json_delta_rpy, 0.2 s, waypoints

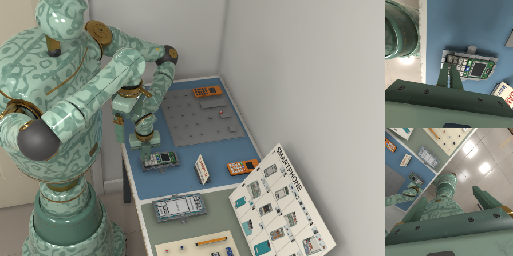R 348 -138 510, 0 0 -100, 0 -100 0, 110. L 276 165 41, 3 4 -100, 86 51 5, 7. Base. Camera 761 -1052 1465, -18 70 -69, 95 31 7

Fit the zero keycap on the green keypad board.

{"right": {"position": {"x": -0.4, "y": 0.8, "z": 0.1}, "rotation": {"roll": 0.1, "pitch": -0.2, "yaw": -0.1}}, "left": {"position": {"x": 0.3, "y": -0.4, "z": -0.1}, "rotation": {"roll": -0.1, "pitch": 0.0, "yaw": 0.1}, "grip": 0.04}, "base": {"forward": 0.1, "left": 0.3, "turn_left": 0.0}}
